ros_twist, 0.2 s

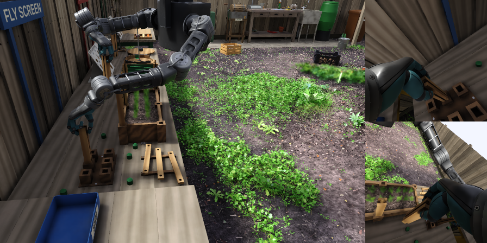R 487 17 1131, 4 1 -100, -40 92 0, 22, tips 14 27 124, 23 64 125, 7 64 125, -10 43 55. L 739 302 928, 0 0 -100, -87 50 0, 29, tips 16 -23 124, 24 -67 125, 6 -68 125, -10 -40 66. Base. Camera 994 1291 1481, -55 -69 -47, -79 62 2

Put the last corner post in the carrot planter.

right_twist: {linear: {x: 0.000, y: -0.001, z: -0.005}, angular: {x: 0.00, y: 0.00, z: 0.00}}
right_gripper: {position: 0.007}
right_thumb: {thumb_x: 0.000, thumb_y: 0.000, thumb_z: 0.000}
right_index: {index_x: 0.000, index_y: 0.000, index_z: 0.000}
right_middle: {middle_x: 0.000, middle_y: 0.000, middle_z: 0.000}
right_ring: {ring_x: 0.000, ring_y: 0.000, ring_z: 0.000}
left_twist: {linear: {x: 0.000, y: 0.000, z: 0.000}, angular: {x: 0.00, y: 0.00, z: 0.00}}
left_gripper: {position: 0.022}
left_thumb: {thumb_x: -0.002, thumb_y: -0.017, thumb_z: 0.000}
left_index: {index_x: 0.000, index_y: 0.015, index_z: 0.000}
left_middle: {middle_x: 0.000, middle_y: 0.013, middle_z: 0.000}
left_ring: {ring_x: 0.000, ring_y: 0.000, ring_z: 0.000}
cmd_vel: {linear: {x: 0.000, y: 0.000}, angular: {z: 0.00}}
